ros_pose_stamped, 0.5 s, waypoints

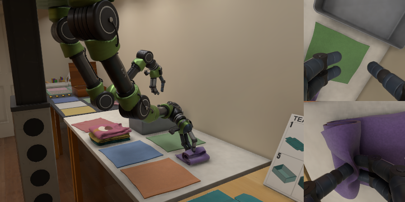R 557 -107 47, 8 -46 -88, 4 89 -46, 0, tips 0 -9 142, 12 7 144, -12 7 144. L 607 286 277, 17 0 -99, 92 35 16, 36, tips 0 27 146, 12 -26 147, -12 -26 147. Base. Camera -153 -1022 538, 47 86 -21, 88 -48 -3
right_pose: {position: {x: 0.5568, y: -0.1075, z: 0.0469}, orientation: {x: 0.009, y: 0.970, z: -0.238, w: 0.042}}
right_gripper: {position: 0.0000}
right_thumb: {thumb_x: 0.0000, thumb_y: -0.0090, thumb_z: 0.1421}
right_index: {index_x: 0.0115, index_y: 0.0072, index_z: 0.1436}
right_middle: {middle_x: -0.0115, middle_y: 0.0073, middle_z: 0.1439}
left_pose: {position: {x: 0.6069, y: 0.2864, z: 0.2767}, orientation: {x: 0.567, y: 0.819, z: 0.048, w: 0.070}}
left_gripper: {position: 0.0362}
left_thumb: {thumb_x: 0.0000, thumb_y: 0.0272, thumb_z: 0.1456}
left_index: {index_x: 0.0115, index_y: -0.0261, index_z: 0.1465}
left_middle: {middle_x: -0.0115, middle_y: -0.0262, middle_z: 0.1467}
base: {forward: 0.0000, left: 0.0000, turn_left: 0.000}

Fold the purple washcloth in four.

right_pose: {position: {x: 0.5570, y: -0.1024, z: 0.0430}, orientation: {x: 0.010, y: 0.972, z: -0.231, w: 0.041}}
right_thumb: {thumb_x: 0.0000, thumb_y: 0.0160, thumb_z: 0.1271}
right_index: {index_x: 0.0115, index_y: -0.0103, index_z: 0.1351}
right_middle: {middle_x: -0.0115, middle_y: -0.0108, middle_z: 0.1349}
left_pose: {position: {x: 0.6068, y: 0.2864, z: 0.2768}, orientation: {x: 0.567, y: 0.819, z: 0.048, w: 0.070}}
left_gripper: {position: 0.0363}
left_thumb: {thumb_x: 0.0000, thumb_y: 0.0273, thumb_z: 0.1456}
left_index: {index_x: 0.0115, index_y: -0.0262, index_z: 0.1465}
left_middle: {middle_x: -0.0115, middle_y: -0.0263, middle_z: 0.1467}
base: {forward: 0.0001, left: 0.0001, turn_left: 0.000}
